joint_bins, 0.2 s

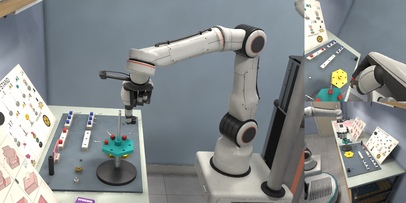R joints -25 2 101 -74 117 79, 500 47 191, 1 -4 -100, -2 -100 4, 0, tips 21 52 176, 23 81 178, 9 63 89, -15 60 80, -31 59 72. Torso joints 334. Base. Camera 543 1111 721, -11 -91 -40, -99 8 9

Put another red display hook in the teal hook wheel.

112 132 119 120 149 126 0 128 128 128 128 128 128 128 128 128 128 128 128 128 128 128 128 128 128 128
